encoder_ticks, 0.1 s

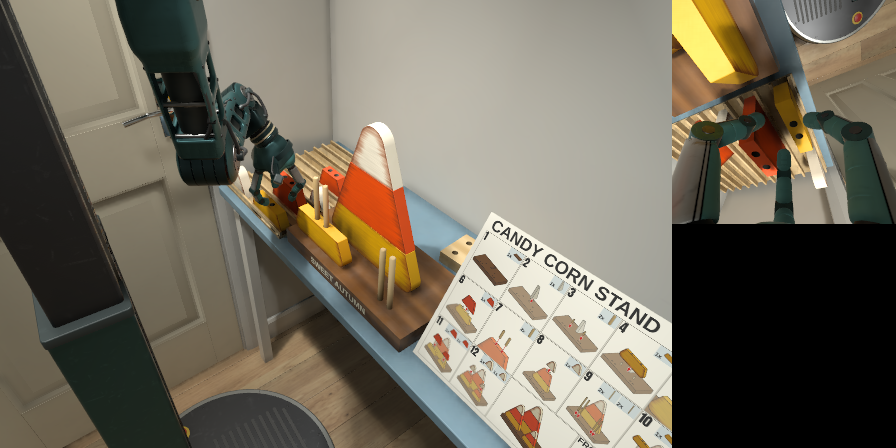R joints -60 7 84 -37 -96 -71, 308 268 101, 6 12 -99, -67 74 5, 53, tips 0 -34 152, 30 17 153, -30 17 152. Torso joints 827. Base. Camera -55 -629 780, 39 67 -63, 86 -51 -2
1365,2124,3002,1625,958,1235,53,0,-34,152,30,17,153,-30,17,152,827,0,0,2048

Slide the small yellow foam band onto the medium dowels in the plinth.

1370,2129,2958,1658,973,1337,52,0,-35,152,30,17,153,-30,17,152,827,0,0,2048
